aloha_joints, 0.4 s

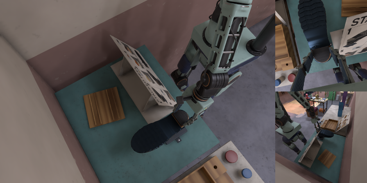R joints -20 16 23 130 -37 27 -110, 375 239 207, 28 2 -96, 7 -100 0, 62. Torso joints 448. Base. Camera 651 408 1130, -16 -36 -92, -88 47 -3
[-0.351, 0.279, 0.404, 2.269, -0.650, 0.471, -1.925, 0.45, 0.448, 0.000, 0.000, 0.000]

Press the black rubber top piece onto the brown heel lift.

[-0.346, 0.274, 0.409, 2.268, -0.642, 0.476, -1.933, 0.57, 0.448, 0.000, 0.000, 0.000]
